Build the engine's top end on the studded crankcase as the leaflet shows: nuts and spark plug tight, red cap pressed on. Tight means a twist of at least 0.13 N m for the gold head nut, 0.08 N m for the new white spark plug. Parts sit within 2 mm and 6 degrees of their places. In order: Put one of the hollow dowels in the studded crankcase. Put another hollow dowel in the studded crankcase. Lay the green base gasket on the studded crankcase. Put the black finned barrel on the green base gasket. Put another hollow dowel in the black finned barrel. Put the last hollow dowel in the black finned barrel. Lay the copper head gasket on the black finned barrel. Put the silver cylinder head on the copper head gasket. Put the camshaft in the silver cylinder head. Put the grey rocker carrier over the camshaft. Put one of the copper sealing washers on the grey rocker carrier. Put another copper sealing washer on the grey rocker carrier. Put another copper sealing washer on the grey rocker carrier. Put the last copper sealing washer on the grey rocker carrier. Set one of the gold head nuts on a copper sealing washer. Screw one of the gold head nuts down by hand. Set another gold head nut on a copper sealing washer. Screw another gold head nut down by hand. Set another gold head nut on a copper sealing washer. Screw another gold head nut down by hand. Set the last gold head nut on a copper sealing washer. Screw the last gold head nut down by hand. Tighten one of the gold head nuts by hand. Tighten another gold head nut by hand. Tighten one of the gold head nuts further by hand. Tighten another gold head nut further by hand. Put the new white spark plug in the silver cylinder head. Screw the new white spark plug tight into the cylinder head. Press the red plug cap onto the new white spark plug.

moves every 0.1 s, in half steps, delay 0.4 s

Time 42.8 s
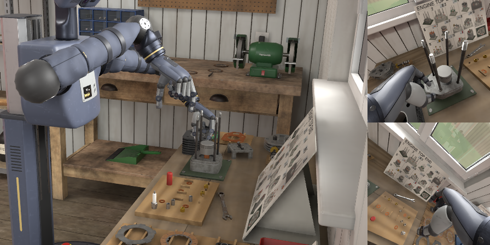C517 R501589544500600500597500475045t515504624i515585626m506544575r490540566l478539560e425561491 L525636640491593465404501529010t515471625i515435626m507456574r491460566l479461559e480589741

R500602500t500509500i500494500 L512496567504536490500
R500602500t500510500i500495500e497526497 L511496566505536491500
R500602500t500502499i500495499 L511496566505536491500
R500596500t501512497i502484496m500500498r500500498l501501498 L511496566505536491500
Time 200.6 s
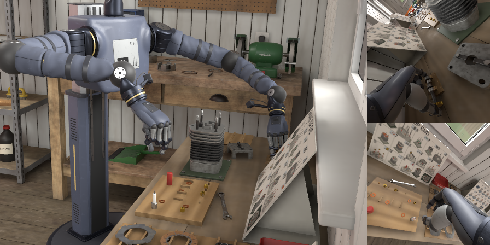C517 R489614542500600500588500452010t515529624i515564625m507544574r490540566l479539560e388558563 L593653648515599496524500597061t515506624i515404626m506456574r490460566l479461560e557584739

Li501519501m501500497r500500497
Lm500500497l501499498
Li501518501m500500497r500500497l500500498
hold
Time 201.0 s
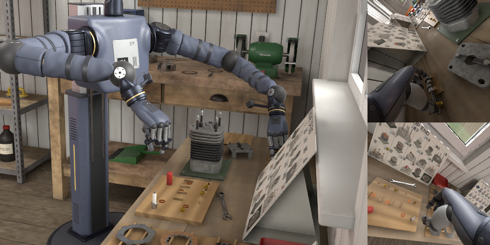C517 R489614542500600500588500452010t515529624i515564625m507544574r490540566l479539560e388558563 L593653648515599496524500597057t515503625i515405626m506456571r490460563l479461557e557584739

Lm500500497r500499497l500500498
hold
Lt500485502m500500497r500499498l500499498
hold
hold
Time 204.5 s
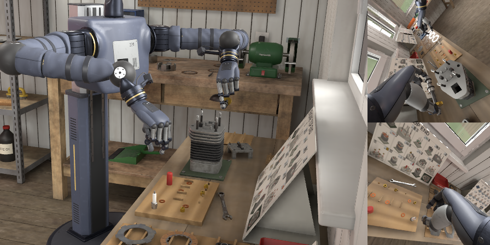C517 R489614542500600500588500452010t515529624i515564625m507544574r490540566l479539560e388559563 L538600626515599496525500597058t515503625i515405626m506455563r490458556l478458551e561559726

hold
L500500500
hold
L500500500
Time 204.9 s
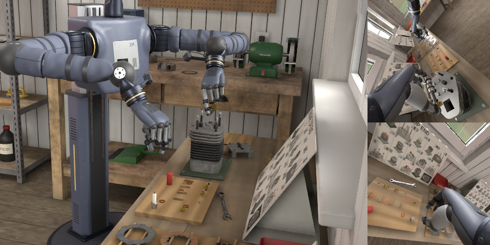C517 R489614542500600500588500452010t515529624i515564625m507544574r490540566l479539560e388559563 L530607623514599495525501597058t515503625i515405626m506455563r490458556l478458551e561563722

L499508501499500499500t499485501i501519501r500499500
L499516501496500499500
L500522503
L500524503
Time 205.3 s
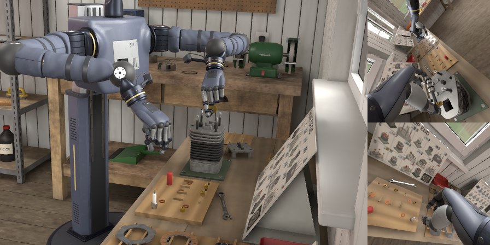C517 R489614542500600500588500452010t515529624i515564625m507544574r490540566l479539560e388559563 L530607623514599495525501597058t515503625i515405626m506455563r490458556l478458551e561563722

L499522501e499506499
L499518499e500506503
L500514500e500506503
L499508501e500502500
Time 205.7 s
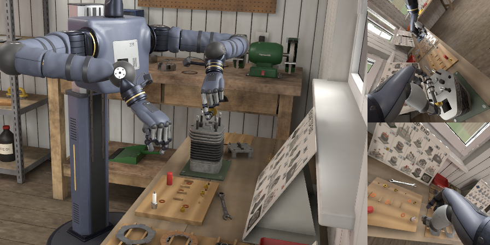C517 R489614542500600500588500452010t515529624i515564625m507544574r490540566l479539560e388559563 L530611623515599493525503597058t514503625i515406626m506455563r490457556l478458551e561566723

L501502501
L500502503t501485502
L499502501
L499502499
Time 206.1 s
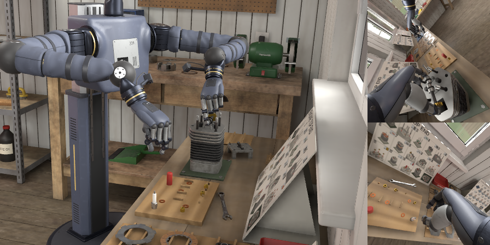C517 R489614542500600500588500452010t515529624i515564625m507544574r490540566l479539560e388558563 L530615623515599493525503597058t514503625i515406626m506455563r490457556l478458551e561567723

L500502497
L500504497
hold
L500506500
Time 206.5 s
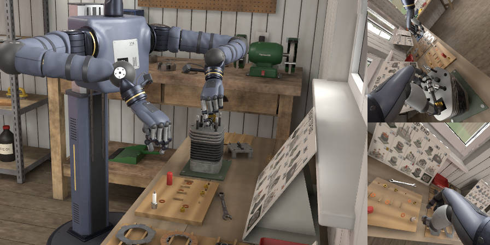C517 R489614542500600500588500452010t515529624i515564625m507544574r490540566l479539560e388558563 L530615623515599493525503597058t514504625i515406626m506455563r490457556l478458551e561567723

hold
L500506503
L501508501t502483502i501516501
L500508500
L500508500
hold
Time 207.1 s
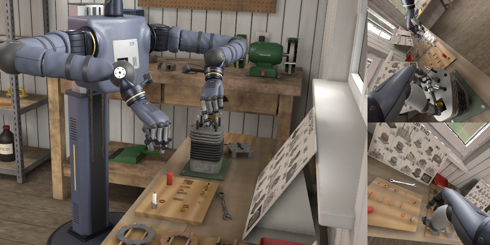C517 R489614542500600500588500452010t515529624i515564625m507544574r490540566l479539560e388558563 L530616623515599493526503597058t514504625i515407626m506455563r490457556l478458551e561567723

hold
L499502499504496498500
L497496500508494497500
L497494500507496498500
L497494500
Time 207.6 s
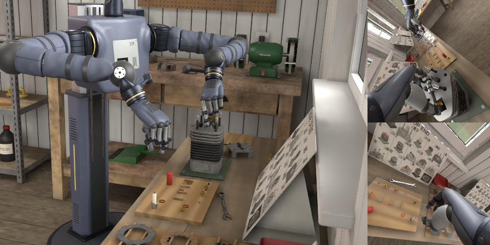C517 R489614542500600500588500452010t515529624i515564625m507544574r490540566l479539560e388558563 L530616623515599493525503597058t515504625i515407626m506455563r490457556l478458551e561567723

hold
L499500501
L501504501
L500504503
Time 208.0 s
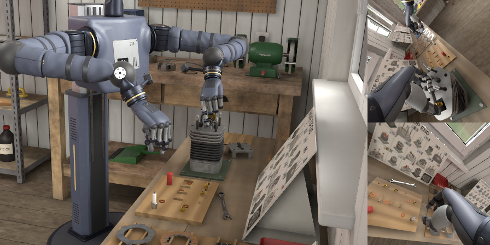C517 R489614542500600500588500452010t515529624i515564625m507544574r490540566l479539560e388558563 L529615623516599498523499597058t515504625i516407626m506455563r490457556l478458551e561566721

hold
L499502499
L497504497
L497504497
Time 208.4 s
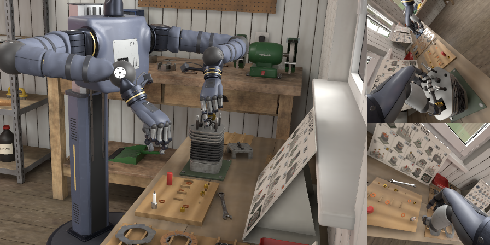C517 R489614542500600500588500452010t515529624i515564625m507544574r490540566l479539560e388558563 L530615624516599497523499597058t515504625i515406626m506455563r490457556l478458551e561566721

hold
L497504500
L499506501
L500506503
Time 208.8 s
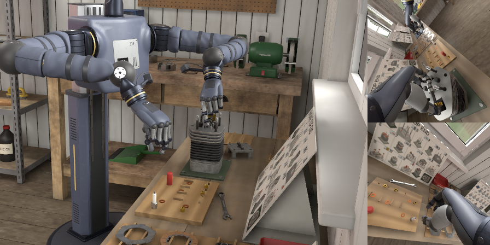C517 R489614542500600500588500452010t515529624i515564625m507544574r490540566l479539560e388558563 L530616623516599497523499597058t514504625i515407626m506455563r490457556l478458551e561566721

hold
L499508501t503484502i500518501
hold
hold
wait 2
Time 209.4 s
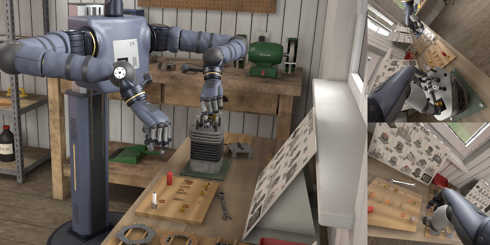C517 R489614542500600500588500452010t515529624i515564625m507544574r490540566l479539560e388558563 L529616623516599497523499597058t514504625i515406626m506455563r490457556l478458551e561566721

L499500501
L497494503503502500500
L497494500
L497494500
Lt500484502i502518501
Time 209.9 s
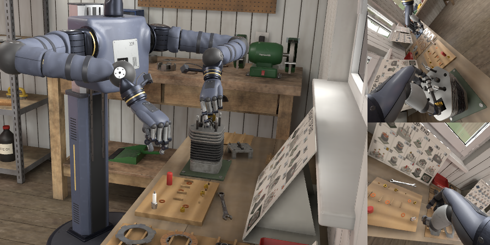C517 R489614542500600500588500452010t515529624i515564625m507544574r490540566l479539560e388558563 L529616624516599497523499597058t515504625i514406626m506455563r490457556l478458551e561566721

L500500500
L500502497
L498504496
L499504499
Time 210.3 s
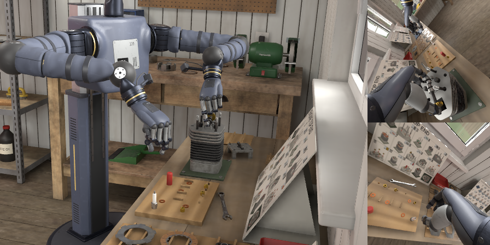C517 R489614542500600500588500452010t515529624i515564625m507544574r490540566l479539560e388558563 L529615624516599498524498597058t516504625i514406626m506455563r490457556l478458551e561565721

L500504503
L503500506
L502500507
L500502506
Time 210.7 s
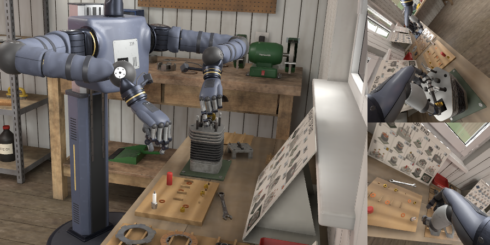C517 R489614542500600500588500452010t515529624i515564625m507544574r490540566l479539560e388558563 L529615623516599498524498597058t515504625i515406626m506455563r490457556l478458551e561566720

L500502500
L500504500t499486502
R501500501 L499504499
hold
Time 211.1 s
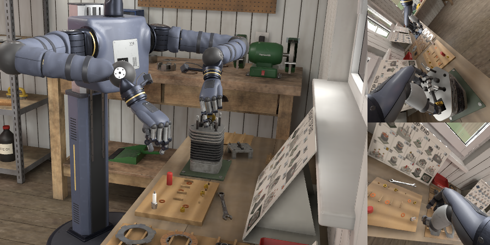C517 R489614542500600500588500452010t515529624i515564625m507544574r490540566l479539560e388558563 L529616624516599498524498597057t516503625i515405626m506455563r490457556l478458551e561566721

R499500499 L499502501
hold
hold
hold
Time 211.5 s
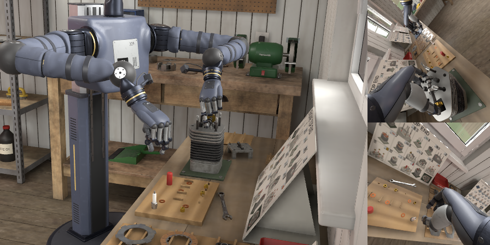C517 R489614542500600500588500452010t515529624i515564625m507544574r490540566l479539560e388558563 L529616623516599498524498597058t514504625i514406626m506455563r490457556l478458551e561566721

L500500500
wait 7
Lt501489501i501513501
Lt500497501i500504501
Lt500501500i500499500
Lt500502500i500498500
Lt500502499i500497500
L500498500t500503499i500496500m500500501
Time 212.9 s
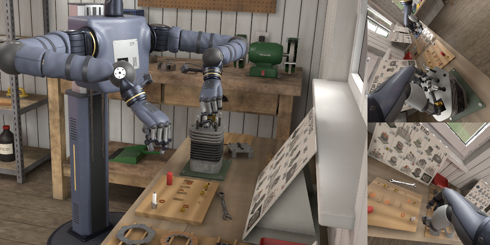C517 R489614542500600500588500452010t515529624i515564625m507544574r490540566l479539560e388558563 L529616623516599498523498597058t514504625i514406626m506455563r490457556l478458551e561566721

Lt501505499i501494499m500501505r500500503l500501501
Lt501503500m500500506r500502506l501502505
Lm500500506r500501504l500501504
Lm500500506r500502506l500500504
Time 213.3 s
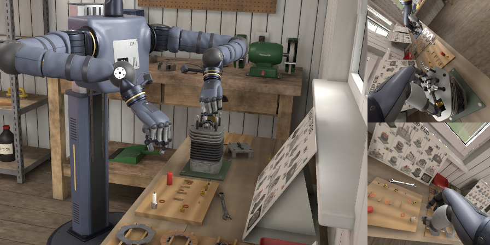C517 R489614542500600500588500452010t515529624i515564625m507544574r490540566l479539560e388558563 L529616624516599498524498597063t514507624i514402626m506455563r490457556l478458551e561566721

Li500499500m500501505l501501504
Lr500502503
Lr500500502l501501503
hold
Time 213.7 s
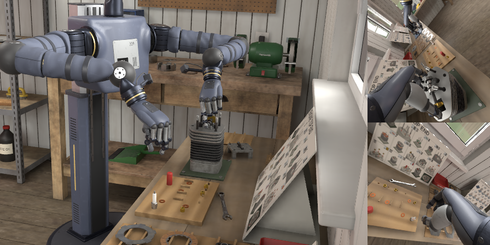C517 R489614542500600500588500452010t515529624i515564625m507544574r490540566l479539560e388558563 L529616623516599498524498597069t515510624i515397625m506456570r490458561l478460555e561566721

Lr500500501
L500498500
L499486501
L500474503
L500460503
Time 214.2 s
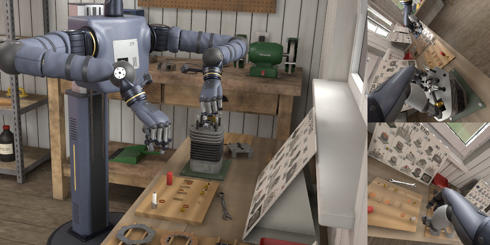C517 R489614542500600500588500452010t515529624i515564625m507544574r490540566l479539560e388558563 L529616623516599498524498597068t515510624i515397625m506457574r490460566l479461559e561566721

L500452500
L500458500
L500472500
L500486500
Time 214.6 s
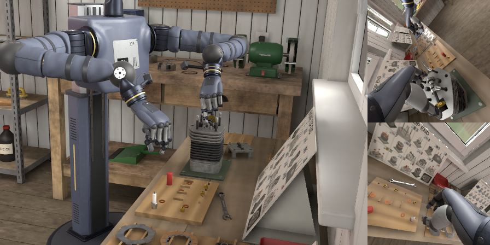C517 R489614542500600500588500452010t515529624i515564625m507544574r490540566l479539560e388558563 L529611624516599498524498597068t515510624i515397625m506457574r490460566l479461559e561564721

hold
hold
hold
Lm500500502
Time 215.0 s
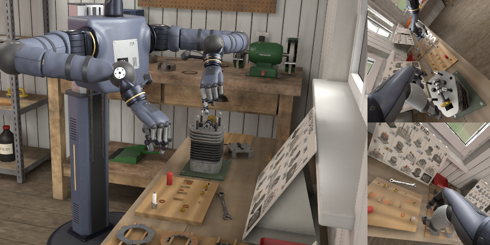C517 R489614542500600500588500452010t515529624i515564625m507544574r490540566l479539560e388558563 L529604624517599498524498597068t515510624i515397625m506457574r490460566l479461559e561561721

Lt500501500i503498500m499499514
Lt500502500i506497500m498486535
Li507497500m499456547
Li506498500m501446536
Lt500501500m502452516
Lm501474502
Lm500489499
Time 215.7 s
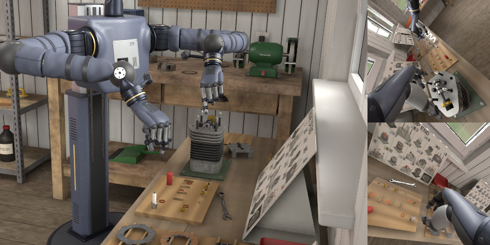C517 R489614542500600500588500452010t515529624i515564625m507544574r490540566l479539560e388558563 L529604624516599498524498597073t515511623i519395625m505451599r490460566l479461559e561561721

Lm500496499
Lt500498500i500501500m500501499
L503490503t500498501m500501500
L506474505501498501500i500499500
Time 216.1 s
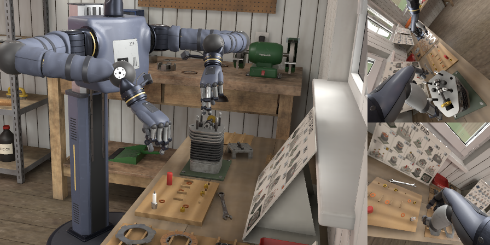C517 R489614542500600500588500452010t515529624i515564625m507544574r490540566l479539560e388558563 L529604624516599498524498597096t515512623i524395625m506396626r490460566l479461559e561561721

L524472524500492503500
L548482548500484506500i500496499
R500498503 L564498566500478508500e500498584
L570516571501476511500
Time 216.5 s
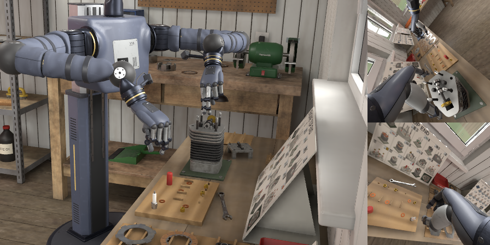C517 R489614542500600500588500452010t515529624i515564625m507544574r490540566l479539560e388558563 L529602624516599498523498597096t515510623i524400626m506395625r490460566l479461559e561559721

L567538566499478510500
L557560556499480507500
L546576547500484506500
L542586540500486506500
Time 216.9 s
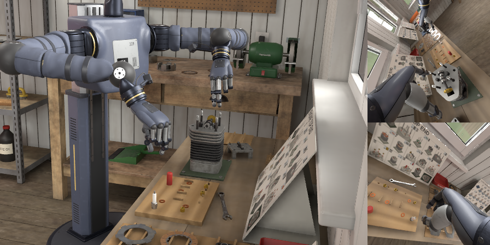C517 R489614542500600500588500452010t515529624i515564625m507544574r490540566l479539560e388559563 L540600635511599500510499599096t515510624i524396625m506395625r490460566l479461559e561560738

L540590539500486506500e487522542
L537588539499486504500
L534586536499488504500
L533584532499490504500
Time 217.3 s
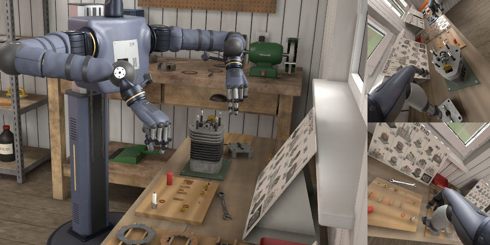C517 R489614542500600500588500452010t515529624i515564625m507544574r490540566l479539560e388559563 L552614647505600501496500600096t515510624i524396625m506395625r490460566l479461559e558567752

L524568521499492501500
L509550511
L502528504
L500510500
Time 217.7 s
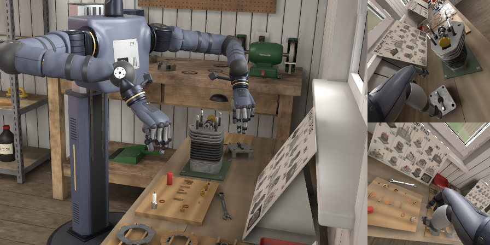C517 R489614542500600500588500452010t515529624i515564625m507544574r490540566l479539560e388558563 L560634656501600500487500599096t515510624i524396625m506395625r490460566l479461559e555572758

hold
hold
L500510500
L499520501500500503500
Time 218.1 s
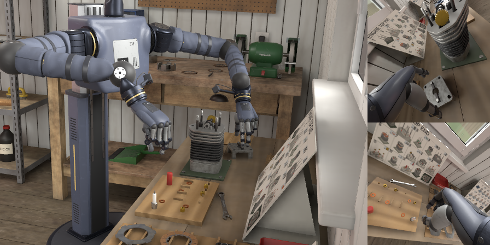C517 R489614542500600500588500452010t515529624i515564625m507544574r490540566l479539560e388558563 L562643658501600500484500599096t515510624i524396625m506395625r490460566l479461559e555574759

L499526501
L500526500
L500522500
L500516500
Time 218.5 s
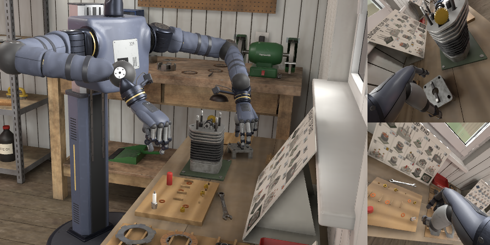C517 R489614542500600500588500452010t515529624i515564625m507544574r490540566l479539560e388558563 L562645658500600500484500599096t515510624i524396625m506395625r490460566l479461559e555575758

L500508500
hold
hold
Lt500493501i500504501m500504500
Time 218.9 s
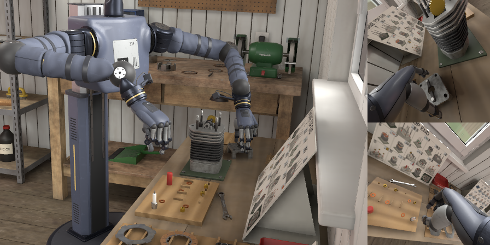C517 R489614542500600500588500452010t515529624i515564625m507544574r490540566l479539560e388558563 L562650658499600500484500599096t515510624i524396625m506395625r490460566l479461559e555577757

Lt500487501i500512501m500512500
Lm500512500
Lt500497500i500508499m500505500
Li500498499
Lt500489501i500502501m500505500r500500499l500500499
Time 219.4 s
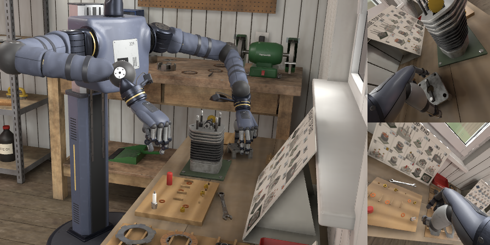C517 R489614542500600500588500452010t515529624i515564625m507544574r490540566l479539560e388558563 L562651658499600500484500599088t515504625i523401626m506400625r490460566l479461559e555577757

Lt501476500i499507501m500511499r500500497l500500497
Lt501468499i499514502m500515499l501500497
L500500500t501471499i499514501m500516499r500500497
Lt501471498i499515501m500517499r500500497l501499497
hold
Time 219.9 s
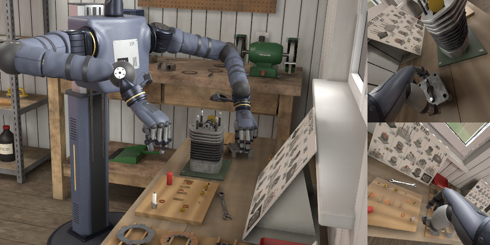C517 R489614542500600500588500452010t515529624i515564625m507544574r490540566l479539560e388558563 L562651658499600500484500599079t515500625i524405626m506405625r490460565l479461559e555577757

Lr500500497
Lr500499497l500500498
hold
hold
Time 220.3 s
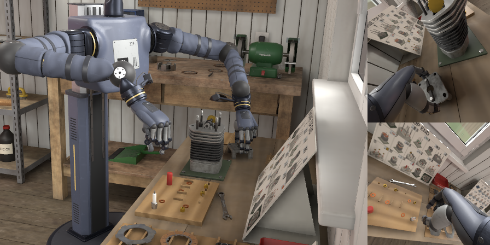C517 R489614542500600500588500452010t515529624i515564625m507544574r490540566l479539560e388558563 L562651658499600500484500599077t515498625i523406626m506406625r490460562l479460555e555577757

L500488500r500499498l500499498
L500474500
L495458493499496499500
L488446486500488500500t500470498r500499499l500499499
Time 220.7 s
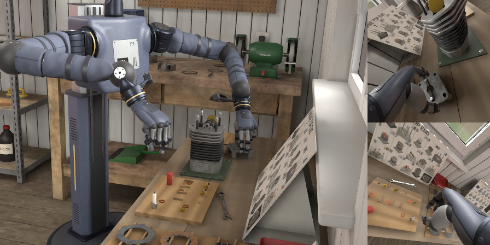C517 R489614542500600500588500452010t515529624i515564625m507544574r490540566l479539560e388558563 L562651658499600500484500599077t515498625i523406626m506406625r490459558l479460553e555577757

L477430474500478500500e508482488
L470416465500472500500e513478474
L465408461500468500500
L464406459500466500500
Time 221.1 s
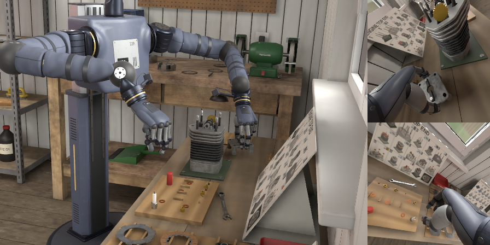C517 R489614542500600500588500452010t515529624i515564625m507544574r490540566l479539560e388558563 L561643657500600500480500598077t515498625i523406626m506406625r490458557l478459551e555575758

L464406459500464500500
L465406461501466501500
L467406459501466501500
L465404458500466500500e511456410
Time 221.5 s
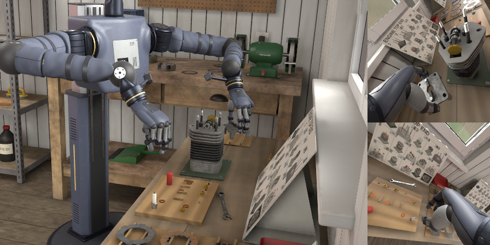C517 R489614542500600500588500452010t515529624i515564625m507544574r490540566l479539560e388558563 L554624648500600499457500590077t515498625i523406626m506406625r490458556l478458551e558571751

L464406459501466499500e506446406
L464408459501466499500e498442404
L462418458501464501500
L462432458501464501500
